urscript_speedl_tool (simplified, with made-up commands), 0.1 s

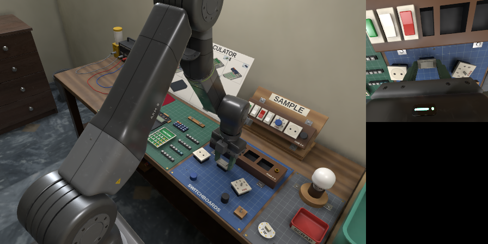R 170 648 590, 0 100 0, 70 0 -72, 47. Base. Camera 679, 3 63 78, 100 -4 0

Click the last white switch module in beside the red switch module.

speedl(in_tool([0.009, -0.002, -0.062, 0.00, -0.01, -0.17]), a=5)
rq_move(172)
set_base([0.000, 0.000, 0.00])
